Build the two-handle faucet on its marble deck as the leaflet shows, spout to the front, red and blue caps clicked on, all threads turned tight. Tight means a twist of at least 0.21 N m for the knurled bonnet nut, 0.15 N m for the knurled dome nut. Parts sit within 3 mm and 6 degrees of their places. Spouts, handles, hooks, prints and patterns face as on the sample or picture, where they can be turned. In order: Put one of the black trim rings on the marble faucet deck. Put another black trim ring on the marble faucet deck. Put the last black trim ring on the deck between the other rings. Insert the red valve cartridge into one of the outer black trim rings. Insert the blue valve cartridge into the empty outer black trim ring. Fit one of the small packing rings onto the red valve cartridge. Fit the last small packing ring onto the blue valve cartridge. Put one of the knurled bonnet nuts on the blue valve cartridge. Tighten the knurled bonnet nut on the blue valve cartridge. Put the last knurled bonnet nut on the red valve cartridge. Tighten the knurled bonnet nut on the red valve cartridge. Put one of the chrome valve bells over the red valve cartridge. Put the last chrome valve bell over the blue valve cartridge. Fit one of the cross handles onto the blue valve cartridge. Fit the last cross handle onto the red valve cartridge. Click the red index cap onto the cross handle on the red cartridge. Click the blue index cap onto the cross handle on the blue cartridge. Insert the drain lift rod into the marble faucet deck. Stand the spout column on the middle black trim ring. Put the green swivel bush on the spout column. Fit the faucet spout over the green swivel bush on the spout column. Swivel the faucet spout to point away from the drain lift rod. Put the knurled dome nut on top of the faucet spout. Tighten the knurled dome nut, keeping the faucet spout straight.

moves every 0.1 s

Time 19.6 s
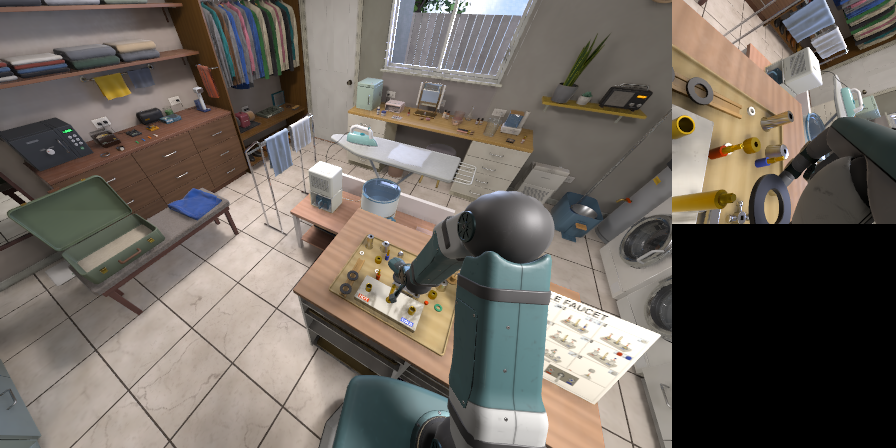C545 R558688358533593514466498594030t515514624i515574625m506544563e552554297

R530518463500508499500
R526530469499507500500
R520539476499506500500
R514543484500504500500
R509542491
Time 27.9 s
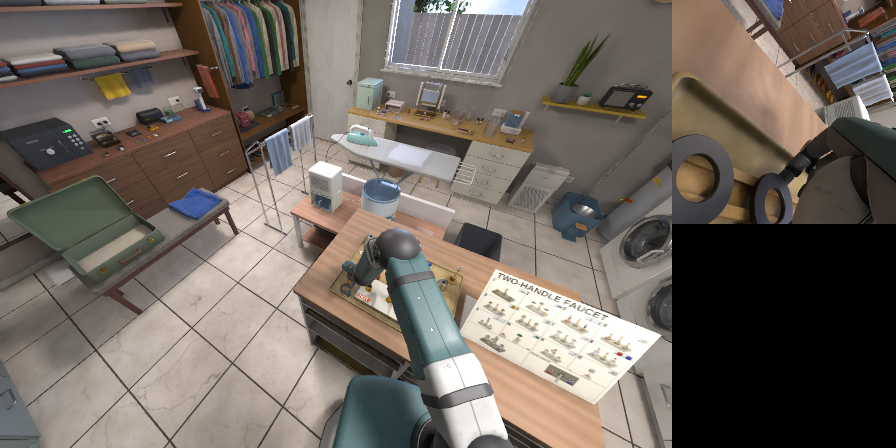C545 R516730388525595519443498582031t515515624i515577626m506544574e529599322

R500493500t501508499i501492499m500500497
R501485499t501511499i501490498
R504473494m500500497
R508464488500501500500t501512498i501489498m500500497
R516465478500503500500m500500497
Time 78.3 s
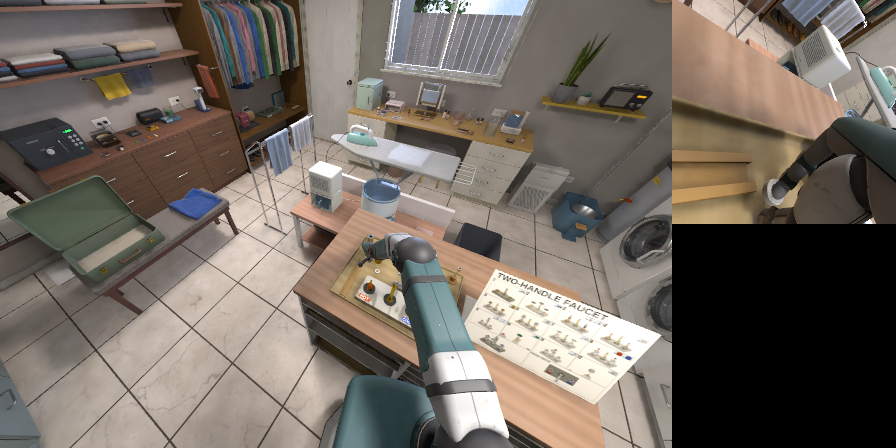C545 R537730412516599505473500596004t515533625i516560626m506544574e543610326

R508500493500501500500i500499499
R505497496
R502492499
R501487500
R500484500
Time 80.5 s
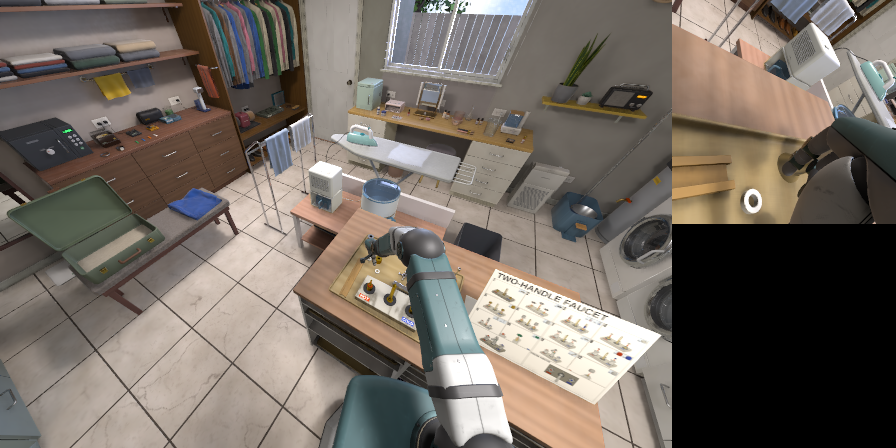C545 R539722411513599503479499598051t515501624i515590626m506544574e544602325

R501502505500514510500t500512486i500489484
R501505505500515511500t501511484i501489483
R501506504500515511500t501512488i501491490
R501506503500515511500t500506495i500502500
R501506502500514510500t500506498i501497499m500500499
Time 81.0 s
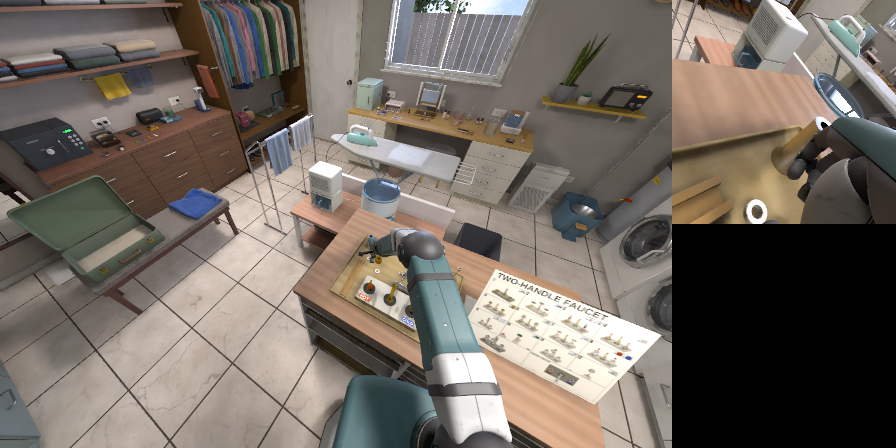C545 R538724413493600502507498600026t516519607i516576609m506544574e545605326

R501507502500512509500t500504499i501495499m499500500
R501510501500508506500i500497498m500500501
R501511500500504503500i500496500m500500501
R500507500t500499500i500497499
R500502500t501507498i502489496m500500497
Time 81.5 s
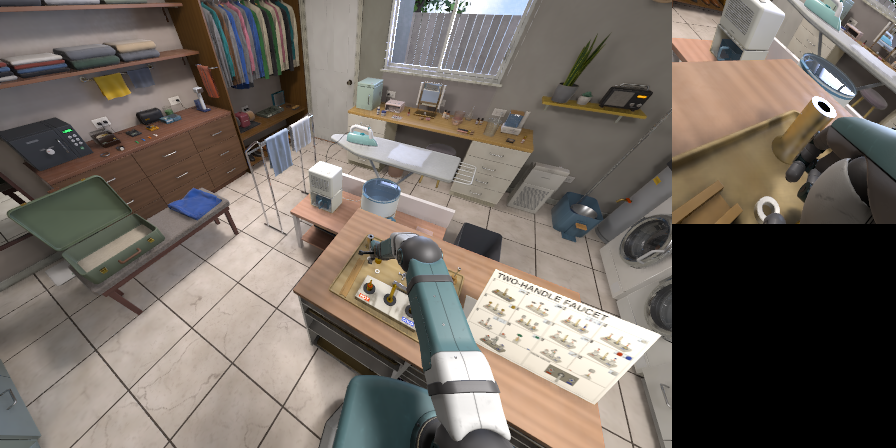C545 R538729413483599503520500598020t516522606i517571608m506544575e546610326

Rt500501500i501496499m500500499
Rt501508498i501492498m500500497
R500501500t500497501i499505502m500500501
R500508500500502501500t500497501
R500515499501504503500m500500502
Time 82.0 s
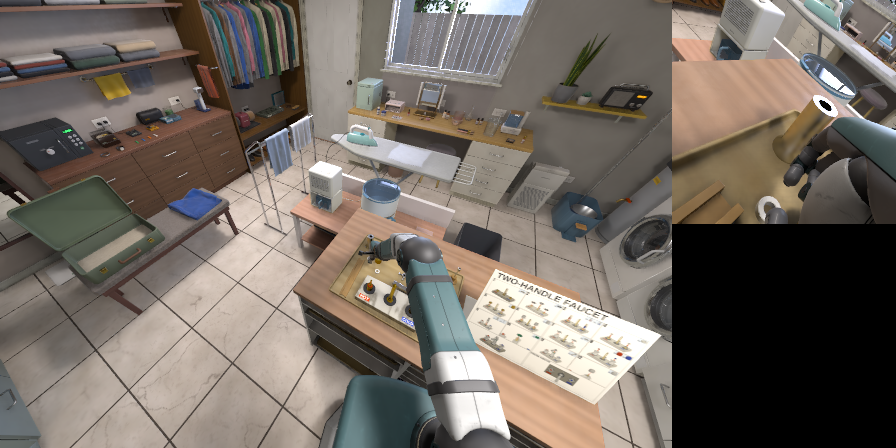C545 R538730413483598504521500598016t517525606i517568607m506543573e546611326

R500517499501504503500
R500514500501503502500
R500509500
hold
hold
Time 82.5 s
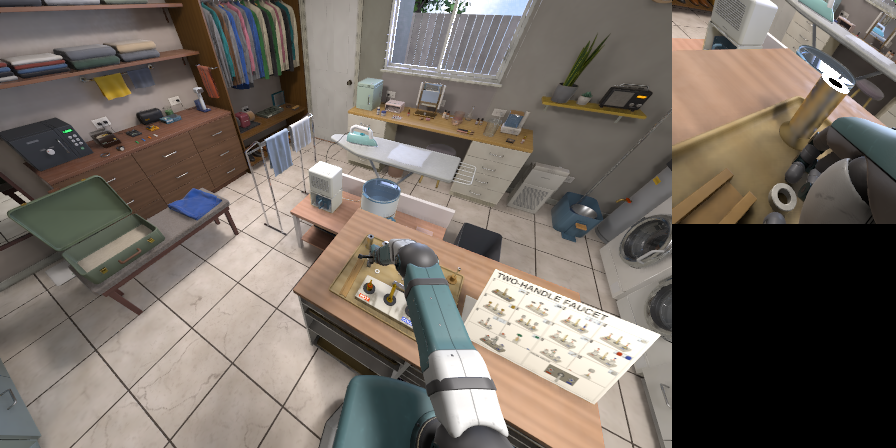C545 R538736414480598506526500597019t517523606i517570607m506544574e546616327

Rt501505500i501495500
hold
hold
Rt500503500i500495500
Ri500495500
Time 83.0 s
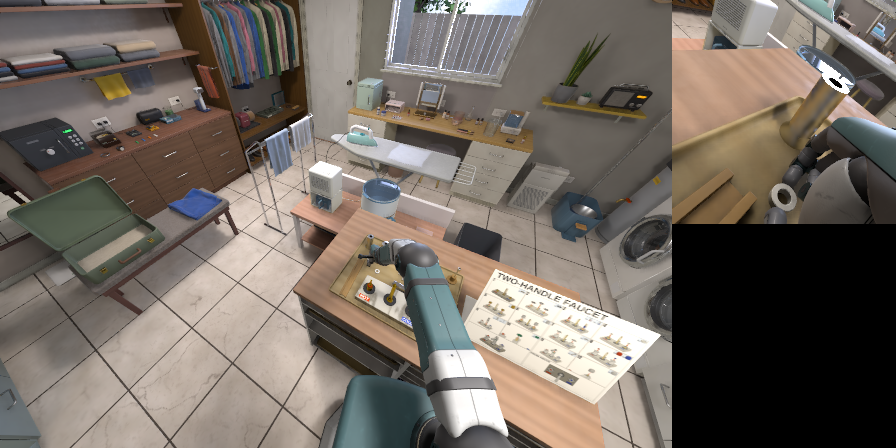C545 R538736413480598505526500597012t517527606i518564608m506544574e546616327

Rt500503500i500495500
Rt500504500i501495500
Rt500501499i500499499
Rt500503499i501497498m500500498
Rt500504498i501496497m500500497
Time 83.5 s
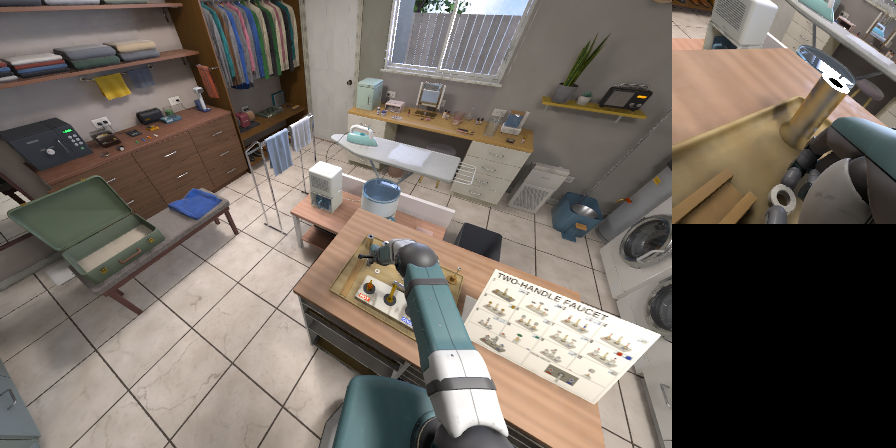C545 R538736413480598506526500597009t518528606i518562608m506544573e546616327

Rm500500497
Rt500504499i501494498m500500497
Rm500500497
Rm500500497
Rm500500497
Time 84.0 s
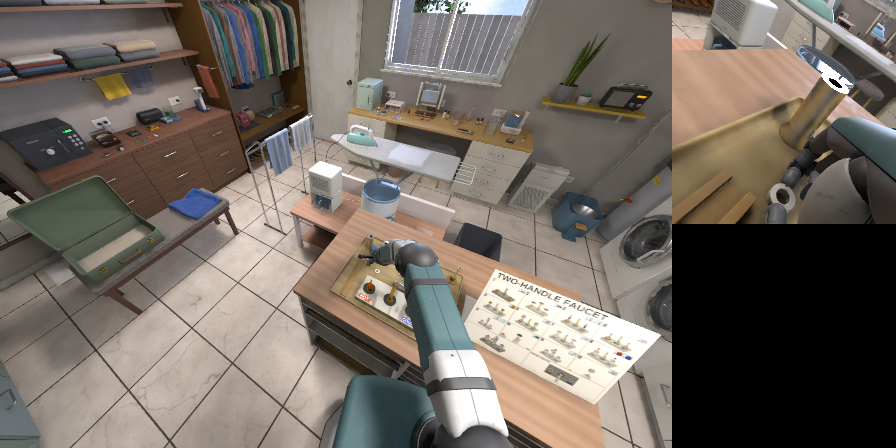C545 R538736414480598506526500597009t518529607i518562608m506544568e546616327

hold
R500501499t499503498m500500497
R500496499
R500489496m500500497
R499479487t499501499i500495498m500501498
R498472477t499500499i500496498m500501500
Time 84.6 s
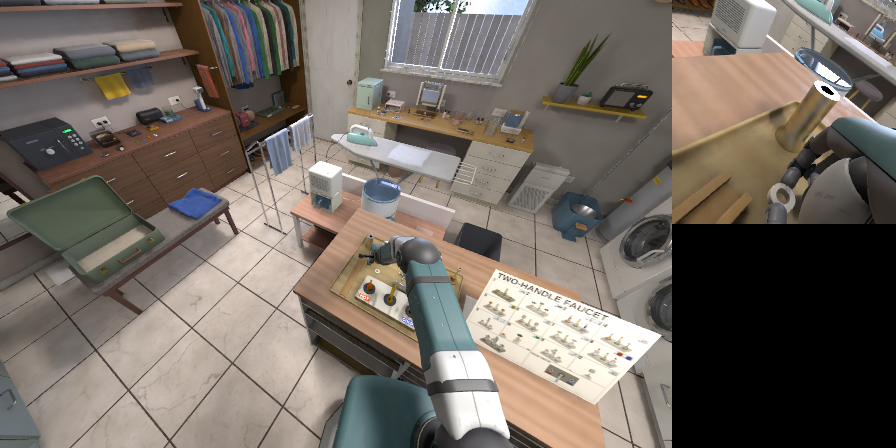C546 R538731410480598506525500597008t518530606i518563608m506544564e546610326

R497469468m500500502
R497469462499500500500t499501499i501495498
R496470459499499500500m500500501
R496471458t499503499i501495498m500500499
R496472457i501494497m500501498
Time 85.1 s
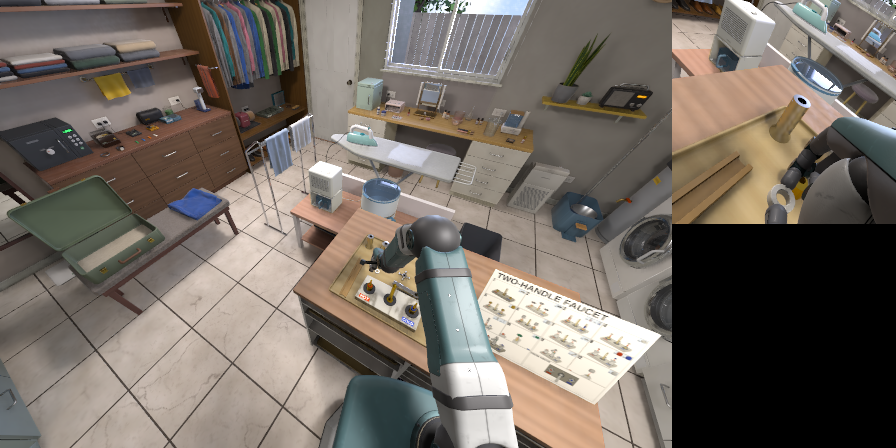C545 R537714390479598506525499597009t518529607i518562608m506544565e545585320

R496473456499499500500
R496476457t500503498m500501498
R496481461499499500500
R497491473
R498501486
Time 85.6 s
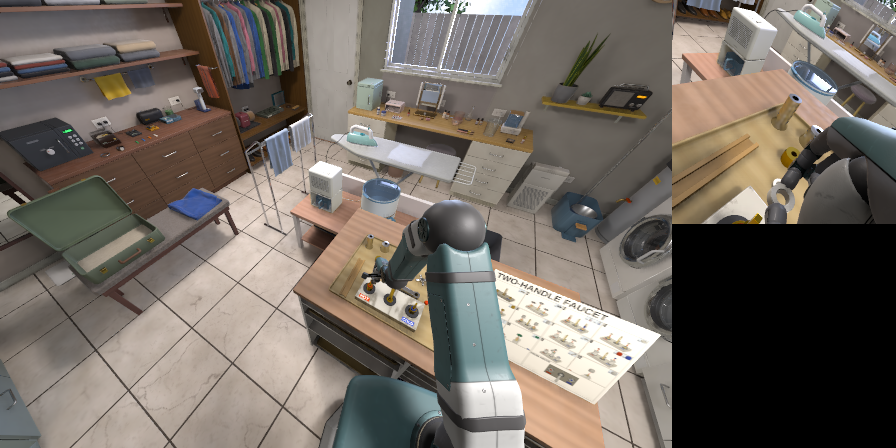C545 R535703370479598505523500597009t518530607i518562608m506545563e544569311

R499503495t499502498i501495497
Rt499500499i501496498m500500501
Rm500499502
Rm500499503
R499501500500499500500m500499503
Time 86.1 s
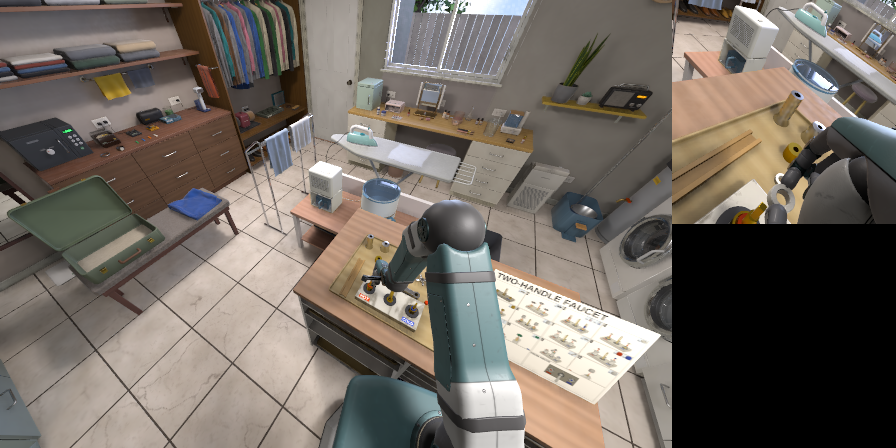C545 R535704368479598505523500597009t518529606i518562608m506544565e544569311

R498505501501498499500
R497508501501497498500
R497509501501496497500
R496510500502495497500
R497511500
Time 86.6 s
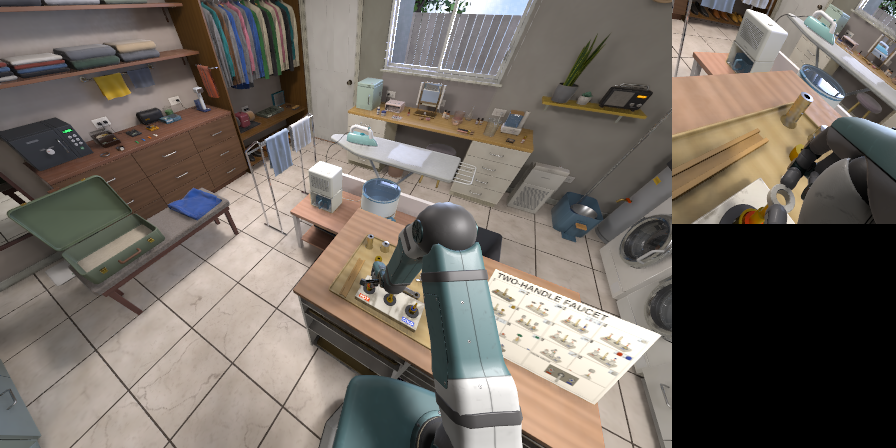C545 R533708369483598505517497599009t518529606i518562608m506544567e543573313

R498510500
R499506500
R500503500t499501500m500500501
Rt499502499
Ri500496499m500500499
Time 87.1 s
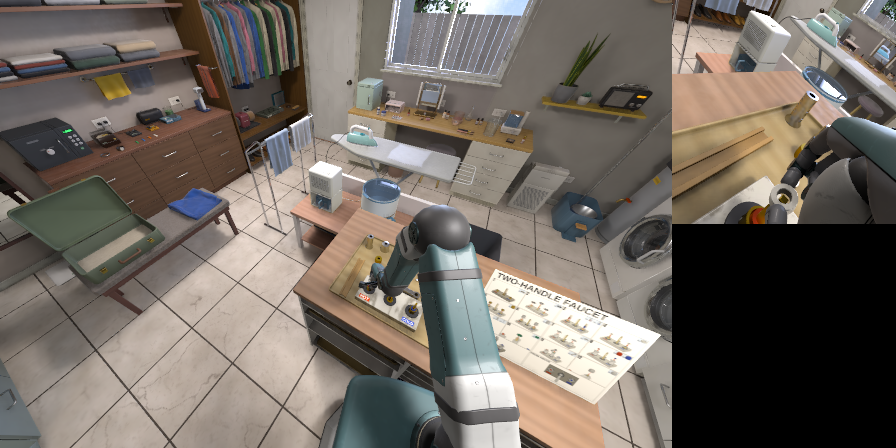C545 R533711369483598506516497599009t518529606i518561607m506544567e542575315

Rt499504499i500495499
Rt499506498i501492497m500500498
Rt500508497i502490496m500501498
R501505500m500501498
R501508500m500501498
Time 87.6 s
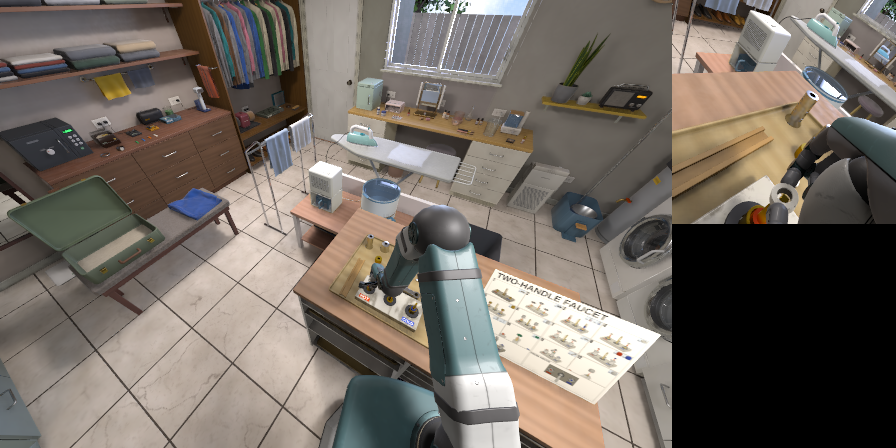C545 R533711369483598506516497599008t518530606i518561607m506545564e542576315

R501509500
R501508500
hold
R501503499
hold
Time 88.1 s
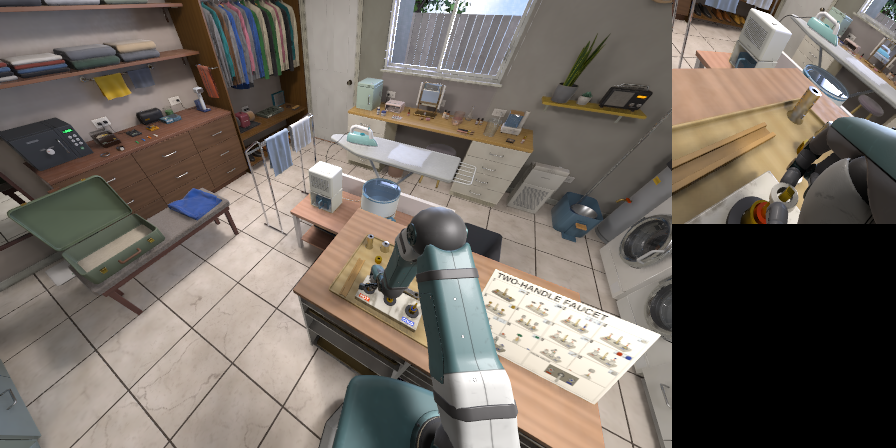C545 R533714369483598506516497599008t518531606i518561608m506545563e542578316

hold
R501502500500502501500
R501502500500504503500
R501501499501505504500
R501501499501506505500
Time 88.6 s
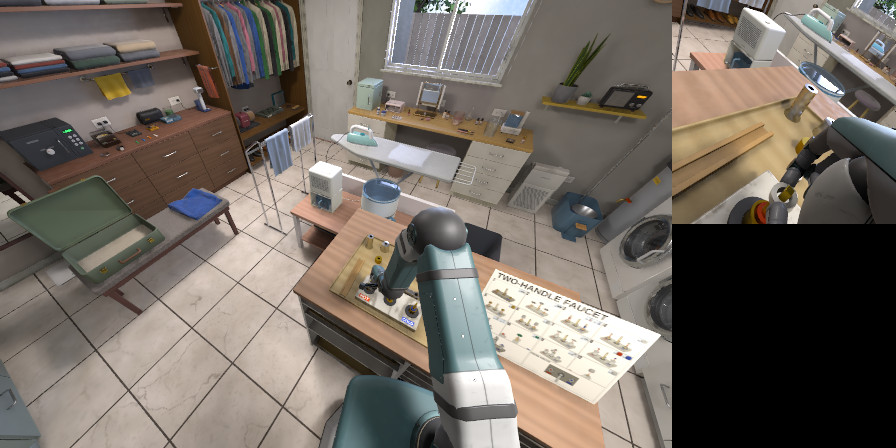C545 R533714369480598508521497598008t518531606i518561608m506545563e543578316

R501500500501506505500
R501500500501506505500
R500500500501506505500t499505497i501492496m500500499
R500500499501506506500t499504497
R501499499501506505500t500503498i501493497
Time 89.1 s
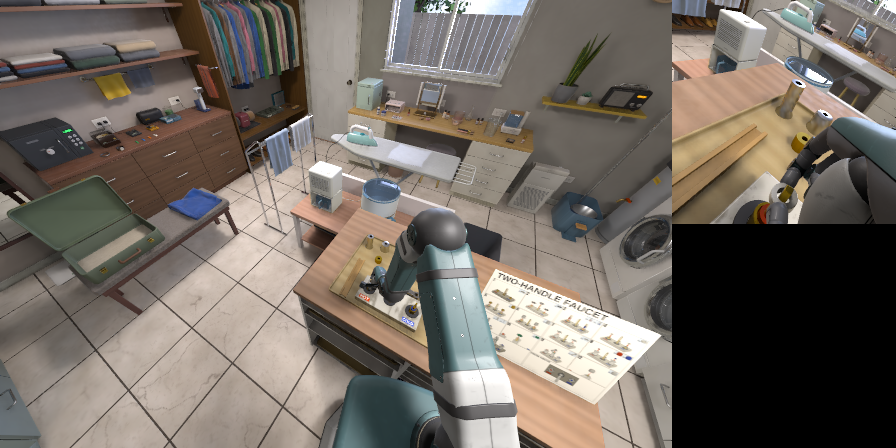C545 R533714369471595512532497595008t518531606i518562608m506545563e543579317

R501499499501506505500t500501499i501495498
R500499500501505505500
R500500500501504504500
hold
R501500500500501501500
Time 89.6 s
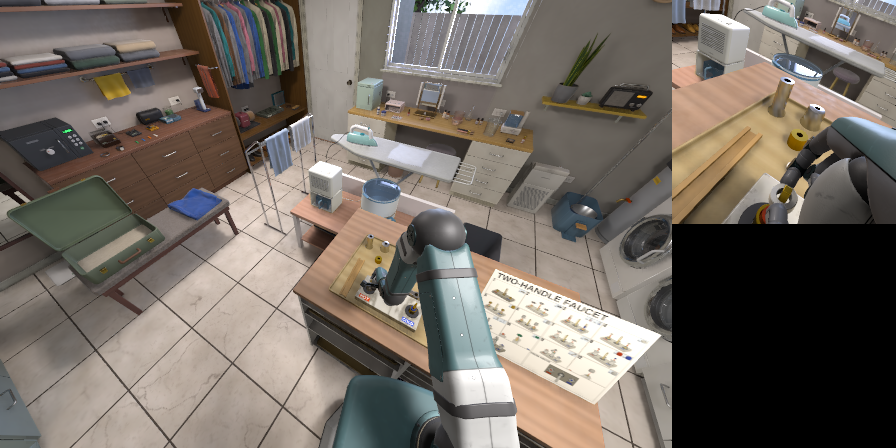C545 R533713369466593516540498592008t518530607i518562608m506545562e543580317

hold
hold
R500501499
R499502499
R499502499
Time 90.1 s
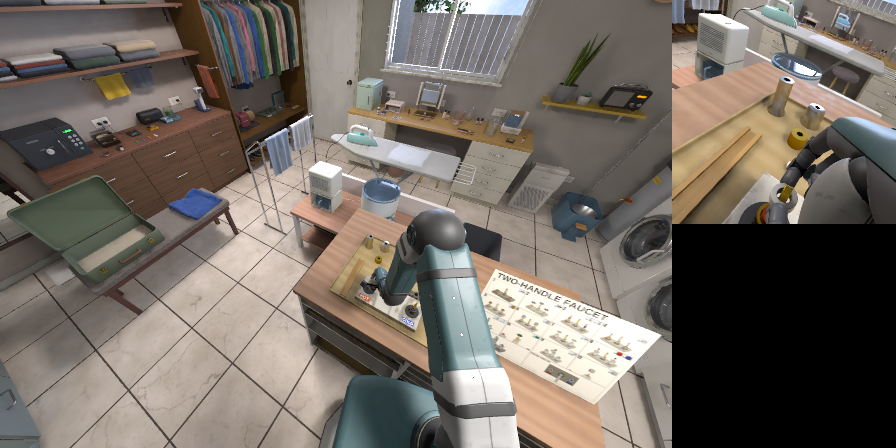C545 R532714369465592516540499592008t518530607i518562608m506545562e543580317

R500503499t500503498i501494497
R500505499t500504498i501493497
R500507499t500505497i501492496
R500506500i501491496
Rt499506497i501490496
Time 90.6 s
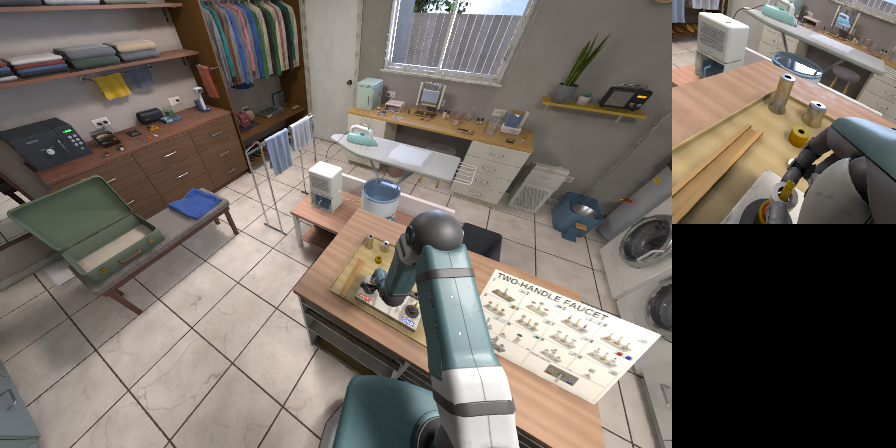C545 R532715369465592517540499592008t518531606i518561607m506545562e543581318

hold
Ri502490496
R500501499
R500498499
R500495499
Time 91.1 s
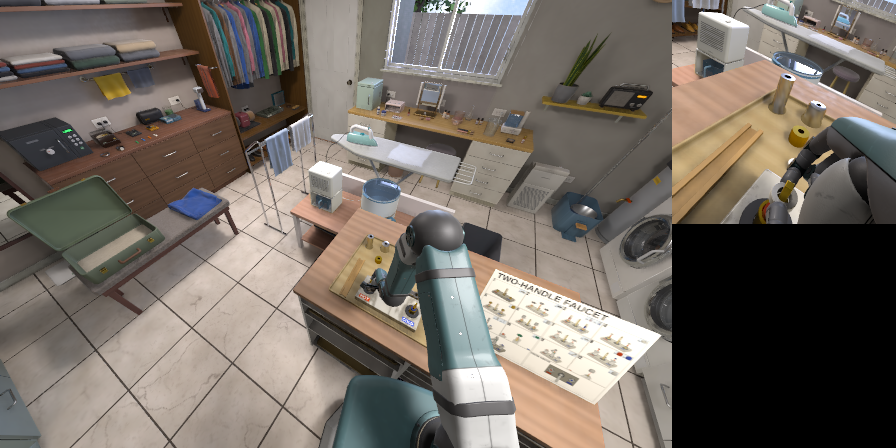C546 R533715368465592516540499592008t518531607i518562608m506545562e543581318

Rt499505497i501491496
R500497500t500506497i501490495
Rt501507496i502489494
hold
hold
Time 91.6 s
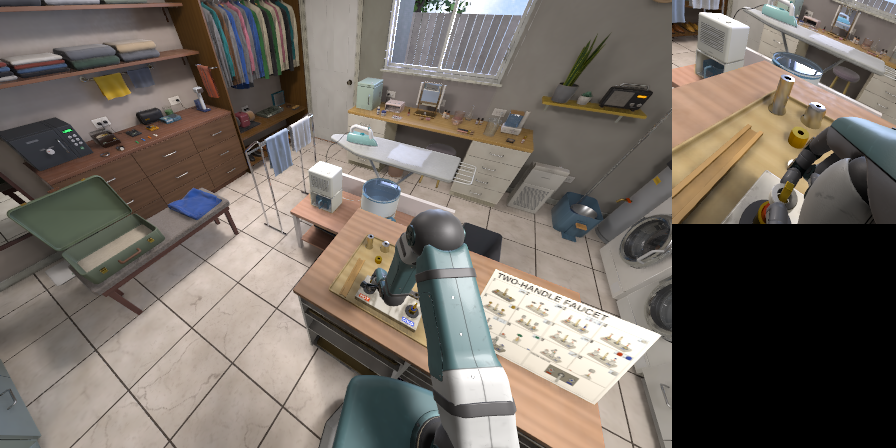C546 R532714368465592516540499592008t518531607i518562608m506545562e543580317

hold
R500499500
R500500501
R500501501
R501502500t499505497i501491495
R500505500t499502498i501494497
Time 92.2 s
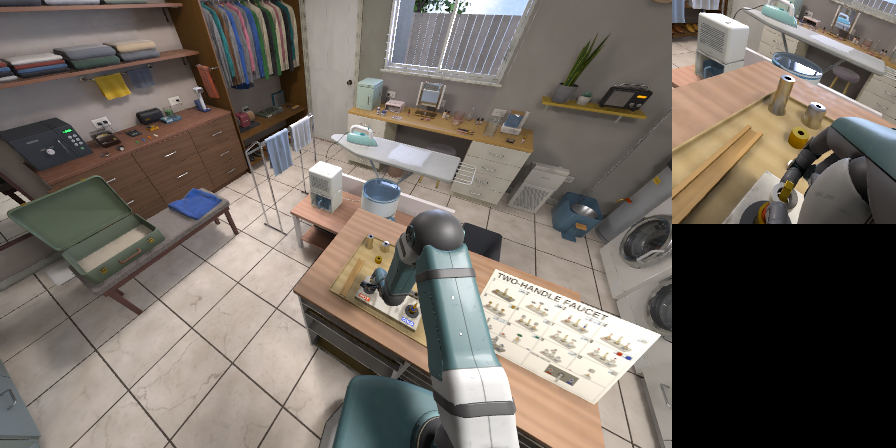C545 R533715369465592516540499592008t518531606i518561608m506545562e543581318

R500506500t499501499i501495498
R500505500t499502499i501494498
Rt499503498i501493497
Rt499504498i501492497
Rt499505497i501491496
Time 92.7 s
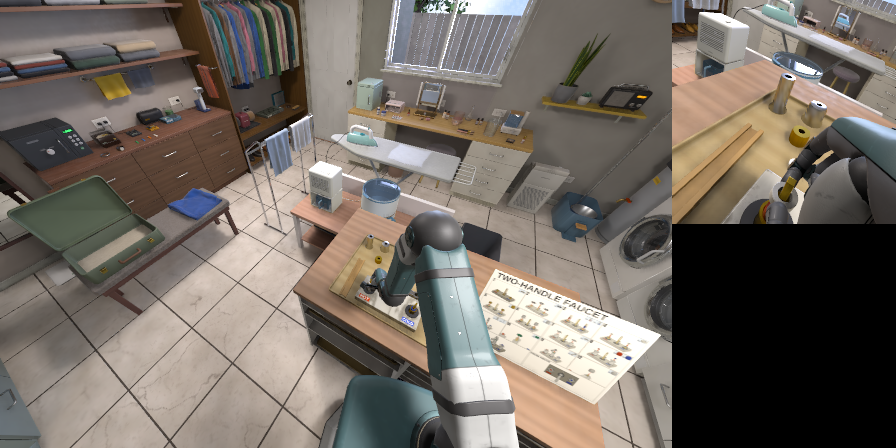C545 R532716369465592517540498592008t518531606i518562607m506545562e543582319

R500503500t500506497i502490495
R500508499
R499513499t499506497
R499515500
R499513500
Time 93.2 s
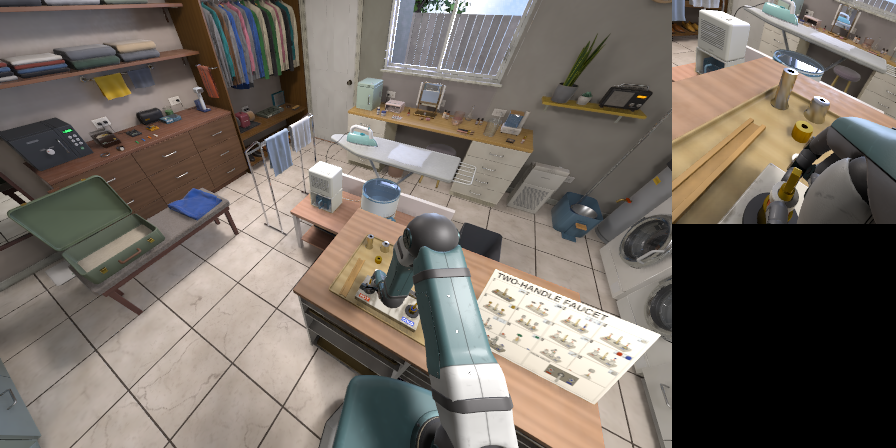C545 R532719369465592517540499592007t518531606i518561607m506545562e543585320

R500508499
hold
hold
R500502500t500503499i501495499
R500500500t500500499i500499500
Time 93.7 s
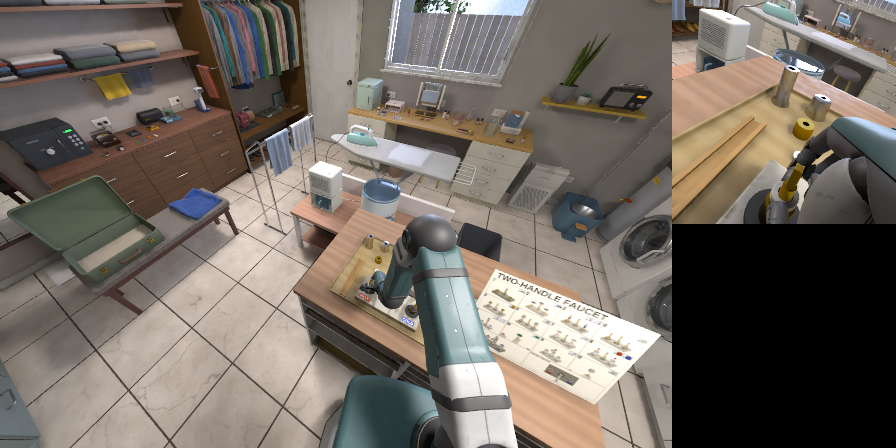C545 R532720369465592517540498592007t518531606i519561607m506545562e543586320

R500500500500500500500t500498500i500502500
R499499500t499495501i499504500
R499492500t499492501i499507500m500499503
R500482500t498493501i498508500m500499506
R501468502499498498500t499497499i499505500
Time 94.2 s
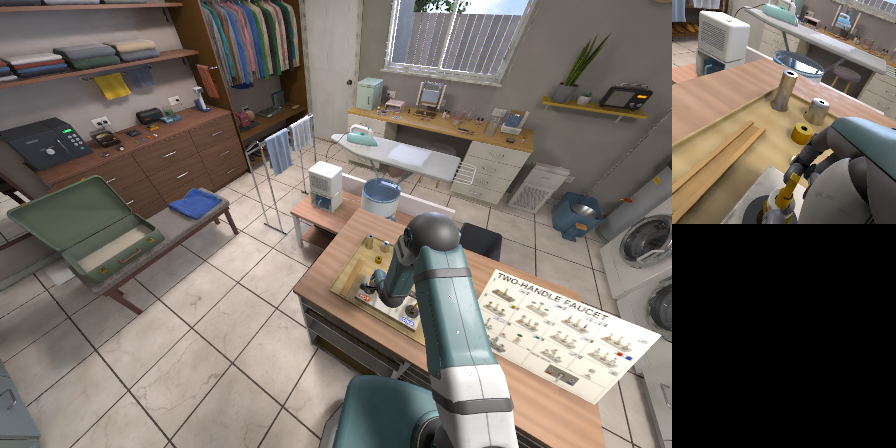C546 R532716369465592517540498592018t518523607i517569607m506544565e543583318

R504461508499497497500t499500499m500500506
R511478522498496494500m500500506
R517502536497495492500
R519522541496494492500m500500503
R519532538496494492500
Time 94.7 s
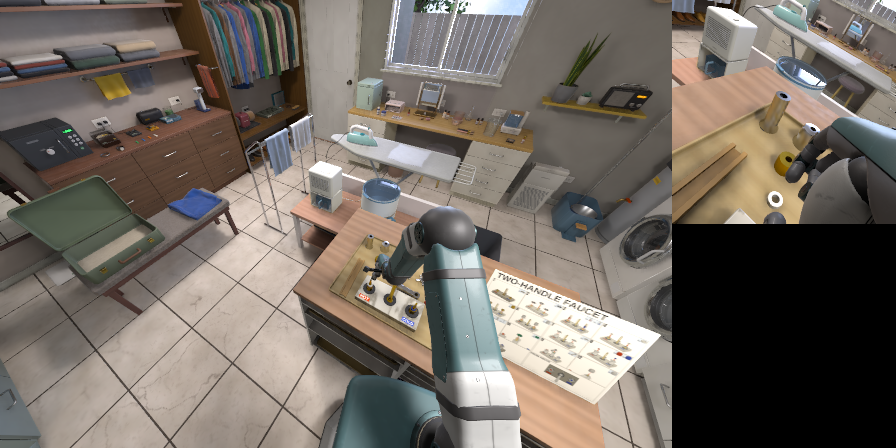C546 R539711382475596510532499595019t517523606i517571607m506544573e546579317

R517536533497494493500
R516537528498495494500i500500501
R511531518499497496500
R506522509
R503511502
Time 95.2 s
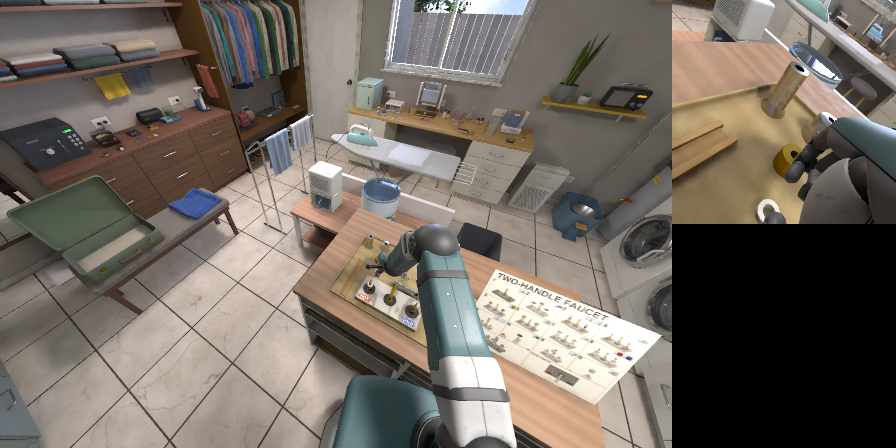C546 R545728395484599504525500597019t517523606i517571608m506544574e549598324

hold
hold
hold
R501508501
R501516501
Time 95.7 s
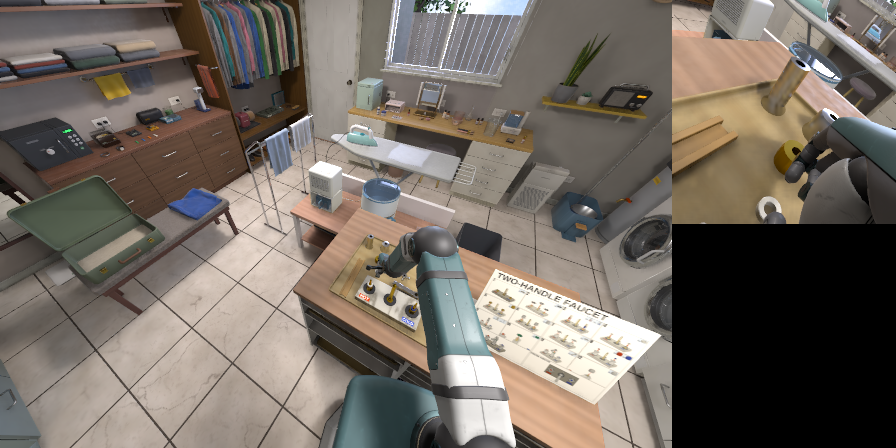C545 R546730395484599504525500597019t517523606i517571608m506544574e550600325

R501518500
R500515500
R500510500
hold
hold
Rt501504501i501495500
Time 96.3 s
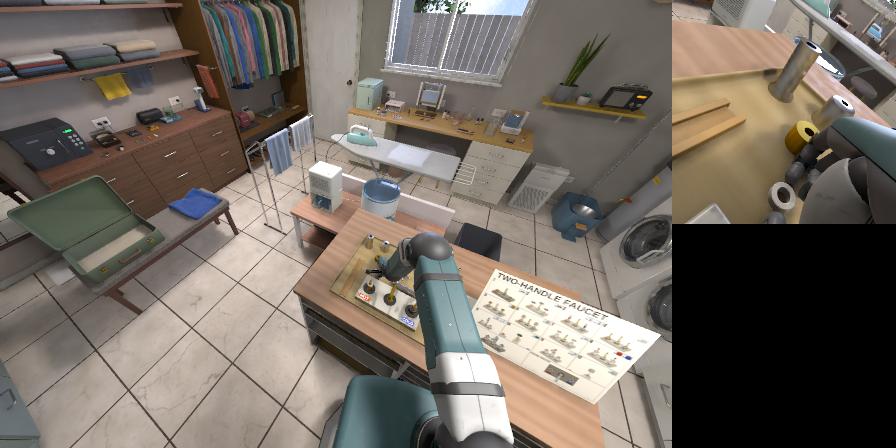C545 R546736395484599505525499597019t517523606i517570608m506544574e550605326

hold
hold
Rt500504500i500495500
Ri500495500
Rt500504500i500495500
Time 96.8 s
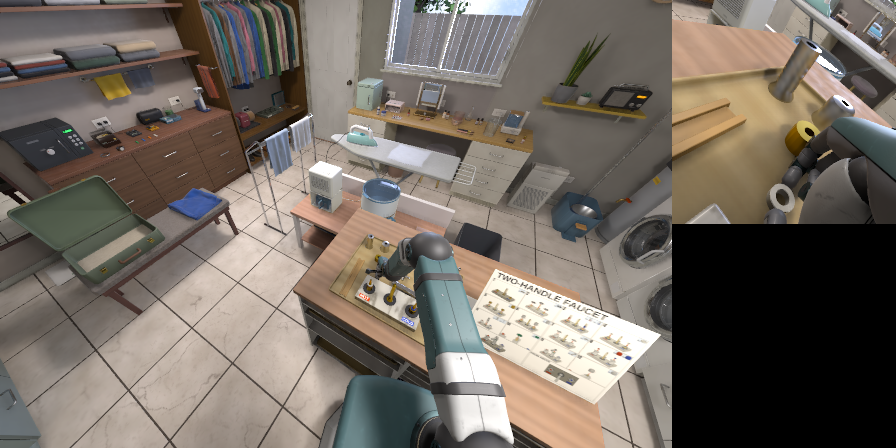C545 R546736395484599504525500597013t517526606i518563608m506544574e550605326

Rt501504500i501495500
Rt500501499i500499499
Rt500503499i500497498m500500499
Rt500504498i501496497m500500497
hold
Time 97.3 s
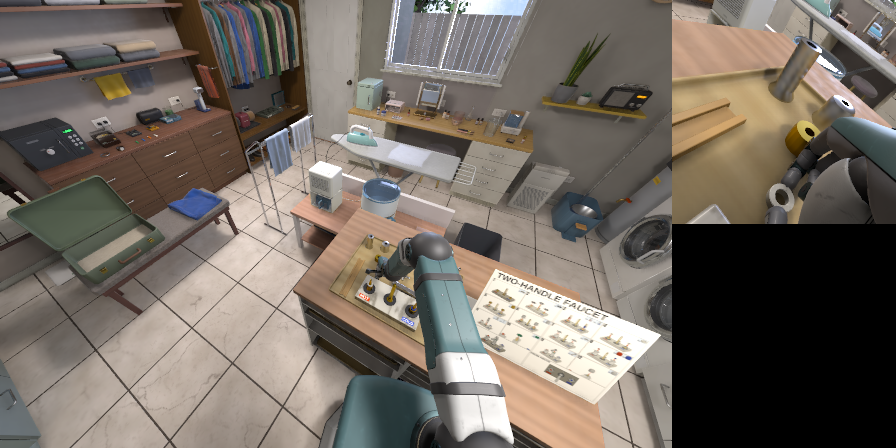C545 R546736395484599504525500597010t517528606i518562608m506544573e550605326

Rt500504499i501494498m500500497
Rm500500497
Rm500500497
Rm500500497
hold
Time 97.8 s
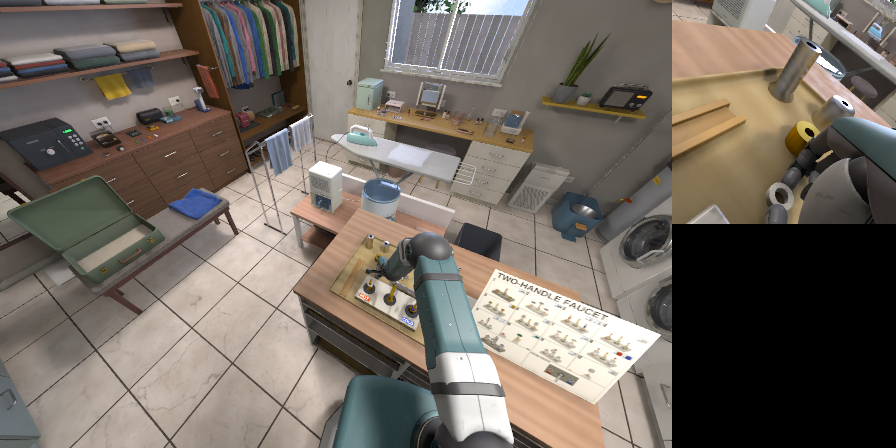C545 R546736395484599505525500597009t518529607i518562608m506544567e550605326

R500501500m500500497
R500495500
R501487500
R502474497t500501499i501495498m500501498
R504464493500501500500t500500499i501496499m500500499
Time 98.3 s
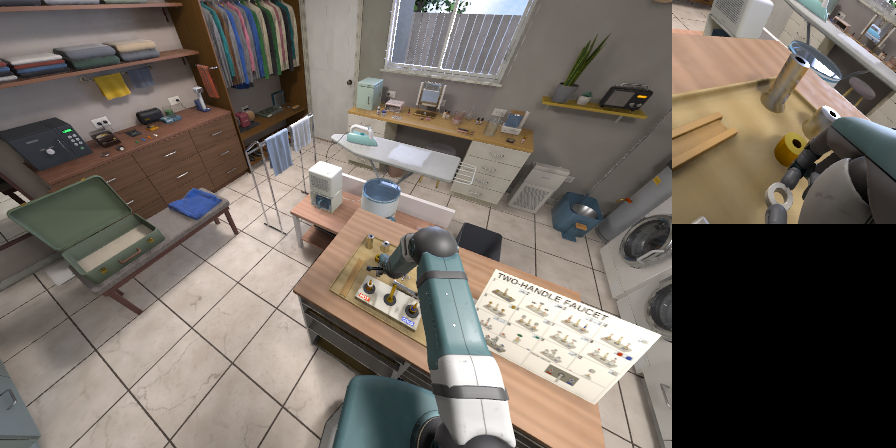C545 R546728394484599505525499597009t518529607i518562608m506545564e550599324

R507458486500502500500i501496498m500500501
R511457479499503500500i501495498
R515460472499503500500t500502499
R518466467499504500500t500503498
R521473462500505500500i501495497m500500499
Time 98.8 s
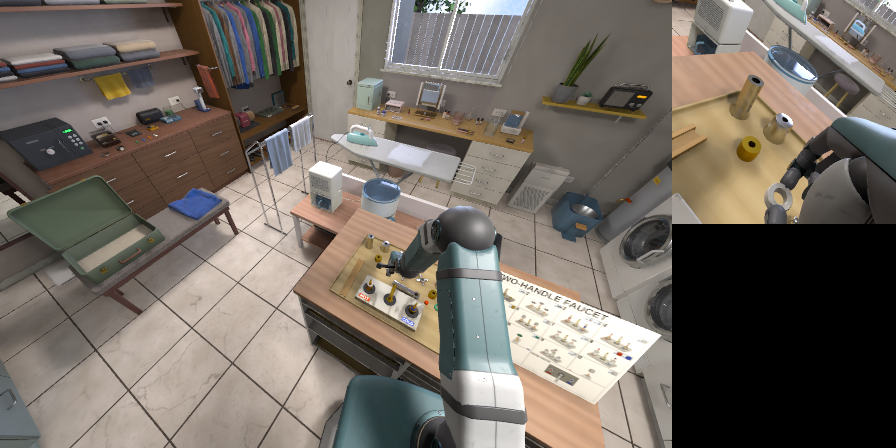C545 R554707380484598506531500595009t518529607i518562608m506544565e553576315

R523479459500506500500t500504498i501494497m500500498
R524484457499506500500t499503498
R525489456499507500500m500501498
R526494455499508500500
R526498455499508500500
